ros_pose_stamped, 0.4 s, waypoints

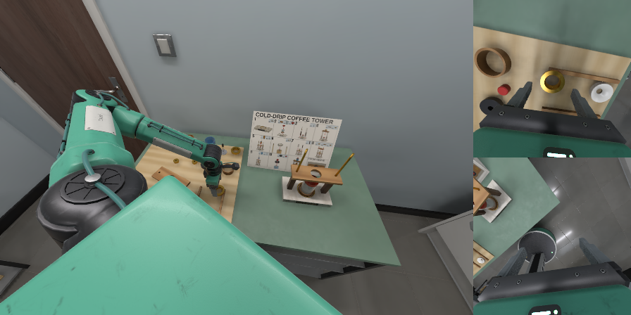R 487 -311 1148, 0 0 -100, 0 -100 0, 110. L 372 370 806, 0 -1 -100, -87 -50 1, 81. Base. Head 38 49. Camera 115 49 1470, 51 41 -76, 62 -78 0
right_pose: {position: {x: 0.4868, y: -0.3114, z: 1.1481}, orientation: {x: -1.000, y: 0.000, z: 0.001, w: 0.000}}
right_gripper: {position: 0.1100}
left_pose: {position: {x: 0.3722, y: 0.3696, z: 0.8060}, orientation: {x: 0.866, y: -0.499, z: 0.002, w: 0.004}}
left_gripper: {position: 0.0815}
base: {forward: 0.0000, left: 0.0000, turn_left: 0.000}
head: {pan: 0.668, tilt: 0.854}

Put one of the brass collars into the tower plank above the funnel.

right_pose: {position: {x: 0.4868, y: -0.3113, z: 1.1483}, orientation: {x: -1.000, y: 0.000, z: 0.001, w: 0.000}}
left_pose: {position: {x: 0.3741, y: 0.3665, z: 0.7739}, orientation: {x: 0.866, y: -0.499, z: 0.002, w: 0.004}}
base: {forward: -0.0001, left: 0.0000, turn_left: 0.000}
